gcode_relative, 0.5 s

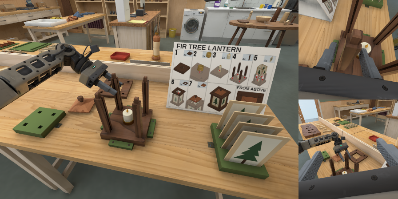R 354 -80 453, 63 77 -11, 77 -61 19, 110. L 539 181 145, -8 -81 -57, -100 10 0, 47. Base. Camera 125 8 439, 77 8 -64, 10 -100 0

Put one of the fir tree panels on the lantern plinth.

T2 G91 G1 X3.1 Y39.8 Z49.9 A0.0 B0.0 C0.0 S22.5
